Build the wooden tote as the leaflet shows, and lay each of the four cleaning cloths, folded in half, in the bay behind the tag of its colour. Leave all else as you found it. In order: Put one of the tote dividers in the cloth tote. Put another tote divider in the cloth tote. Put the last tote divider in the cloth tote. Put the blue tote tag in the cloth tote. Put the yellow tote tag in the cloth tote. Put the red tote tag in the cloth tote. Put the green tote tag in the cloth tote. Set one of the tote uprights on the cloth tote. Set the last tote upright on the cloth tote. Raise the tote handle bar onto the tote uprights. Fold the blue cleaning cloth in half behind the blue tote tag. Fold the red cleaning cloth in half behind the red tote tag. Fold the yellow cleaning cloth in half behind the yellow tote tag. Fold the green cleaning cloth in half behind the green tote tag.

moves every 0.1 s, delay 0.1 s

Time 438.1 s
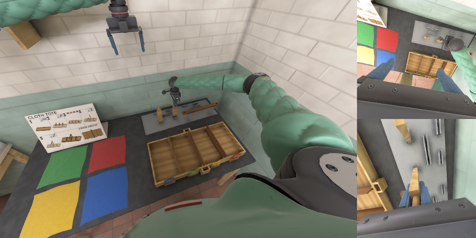C549 R494670442500600500465500594017e599581377 L444554405500600500594500534110e358513311 E480548

R505480482
R508489474500501500500
R510494469500502500500
R511497467
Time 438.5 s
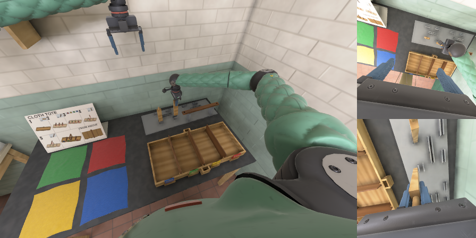C549 R497663434500600501466499594017e605576376 L444554405500600500594500534110e359513311 E480548

R511498466
R511498466500501500500e513501494
R512498466e513500494
R514497468499501500500e514500493
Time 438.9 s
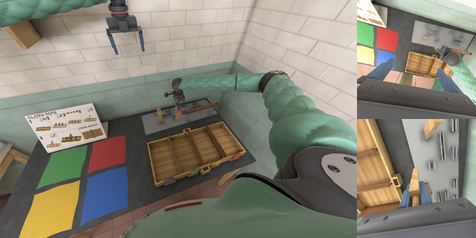C549 R501663421500600501467499595017e614576372 L444554405500600500594500534110e358513312 E480548

R518498470e517501491
R521498472
R522499473
R522499473
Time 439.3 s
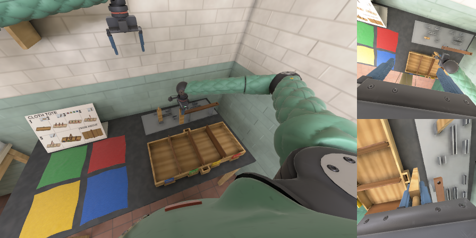C549 R509663409500600500468500595017e623575367 L444554405500600500594500534110e358513312 E480548

R522499474
R522500475
R515505482
R508511488
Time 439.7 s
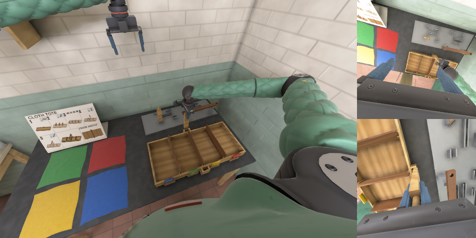C548 R518664399500600500468500595017e633574361 L444554405500600500594500534110e358514312 E480548

R502512495e494505503
R500510498e493504504
hold
hold
